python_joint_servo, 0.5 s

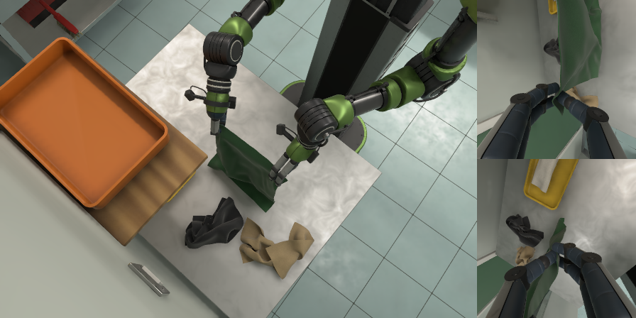R joints -10 -16 120 23 -52 153, 464 -105 1066, 24 14 -96, -81 -51 -28, 0, tips 0 -4 144, 12 2 147, -12 1 147. L joints -22 -12 119 -5 -104 14, 463 109 1065, 69 -4 -72, -71 14 -69, 0, tips 0 6 145, 12 -4 148, -12 -4 147. Torso joints 842. Base. Camera 729 210 2141, -21 -19 -96, -66 75 0
right.servo_j([-0.176, -0.277, 2.096, 0.397, -0.908, 2.662])
right.gripper.move(0.000)
right.move_thumb(0.000, -0.004, 0.144)
right.move_index(0.012, 0.002, 0.147)
right.move_middle(-0.012, 0.001, 0.147)
left.servo_j([-0.390, -0.204, 2.077, -0.089, -1.823, 0.237])
left.gripper.move(0.000)
left.move_thumb(0.000, 0.006, 0.145)
left.move_index(0.012, -0.004, 0.148)
left.move_middle(-0.012, -0.004, 0.147)
torso.move(0.842)
base.move(0.000, 0.000, 0.000)

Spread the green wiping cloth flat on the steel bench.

right.servo_j([-0.202, -0.441, 2.059, 0.491, -0.732, 2.525])
right.move_thumb(0.000, 0.017, 0.131)
right.move_index(0.012, -0.019, 0.135)
right.move_middle(-0.012, -0.019, 0.135)
left.servo_j([-0.471, -0.349, 2.051, -0.062, -1.684, 0.371])
left.move_thumb(0.000, -0.019, 0.130)
left.move_index(0.012, 0.018, 0.135)
left.move_middle(-0.012, 0.017, 0.136)
